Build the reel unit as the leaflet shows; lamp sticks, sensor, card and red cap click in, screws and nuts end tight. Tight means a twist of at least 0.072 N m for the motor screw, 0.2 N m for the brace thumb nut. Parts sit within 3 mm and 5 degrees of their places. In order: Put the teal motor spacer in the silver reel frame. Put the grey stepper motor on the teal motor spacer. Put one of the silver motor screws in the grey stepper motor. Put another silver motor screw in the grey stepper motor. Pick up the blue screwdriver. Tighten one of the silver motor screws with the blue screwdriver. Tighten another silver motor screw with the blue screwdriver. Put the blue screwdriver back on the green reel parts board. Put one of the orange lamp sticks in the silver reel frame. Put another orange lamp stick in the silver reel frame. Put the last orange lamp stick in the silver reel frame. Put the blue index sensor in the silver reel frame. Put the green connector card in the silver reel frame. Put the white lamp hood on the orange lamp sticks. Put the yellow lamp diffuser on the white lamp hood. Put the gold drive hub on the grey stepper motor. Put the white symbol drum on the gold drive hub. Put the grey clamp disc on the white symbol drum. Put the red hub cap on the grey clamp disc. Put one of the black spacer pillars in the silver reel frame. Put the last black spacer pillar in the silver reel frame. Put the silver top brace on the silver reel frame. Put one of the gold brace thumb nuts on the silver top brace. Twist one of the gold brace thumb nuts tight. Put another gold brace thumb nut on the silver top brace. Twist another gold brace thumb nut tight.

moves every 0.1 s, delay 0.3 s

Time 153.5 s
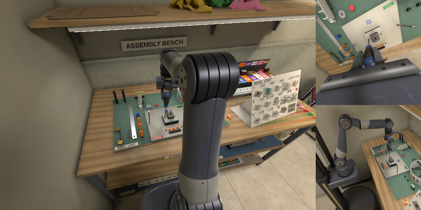C544 R515619387499600499600501502031e527536308

R503504499500520500500
R503504499500523500500
R504504498500536500500
R503504497500550499500
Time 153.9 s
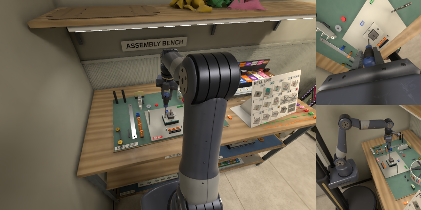C544 R516619387500600499594500467031e527536307

R503504496500557499500
R503504495500557500500
R502504495500559500500
R502504496499559500500
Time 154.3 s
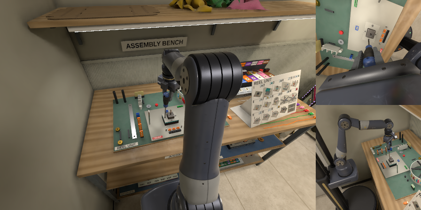C544 R517619386499600499565500424031e528535307

R500504496499559500500
R498504495500555499500
R499503496500534499500
R501501498
